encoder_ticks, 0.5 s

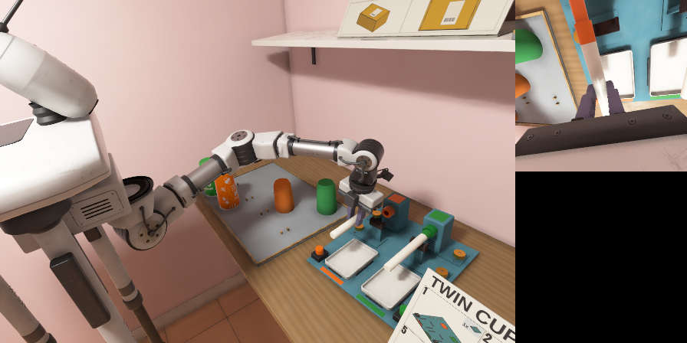R joints -17 102 92 79 -99 -99 112, 783 -199 937, -2 16 -99, 10 -98 -16, 19. Torso joints 598. Base. Camera 271 -697 1508, 37 80 -48, 86 -48 -15
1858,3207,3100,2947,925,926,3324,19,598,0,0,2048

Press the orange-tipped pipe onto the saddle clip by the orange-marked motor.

1889,3179,3121,2921,946,953,3320,0,597,0,0,2048
